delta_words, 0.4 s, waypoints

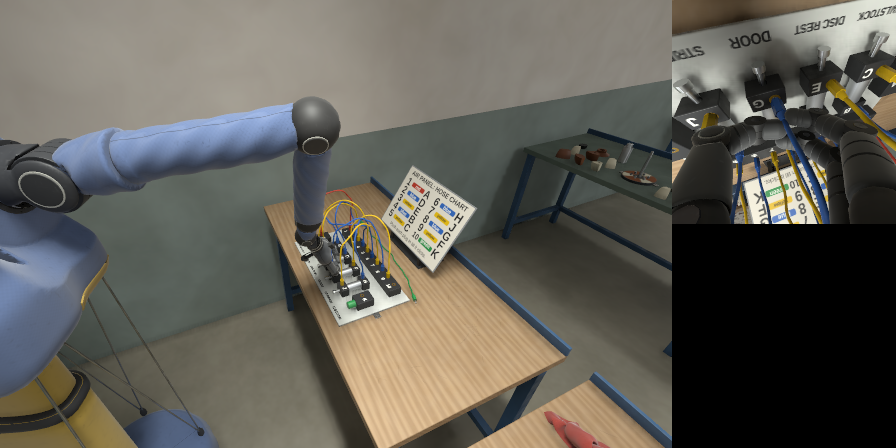R -21 915 1040, 38 84 38, -23 -31 92, 0, tips 0 -7 156, 15 10 159, -15 1 156. Base. Camera 1847, -1 57 82, 100 2 0

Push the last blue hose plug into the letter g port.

R right 1 down 18 near 4 tipaway 0t500516488i500480489m500489494 B500500500
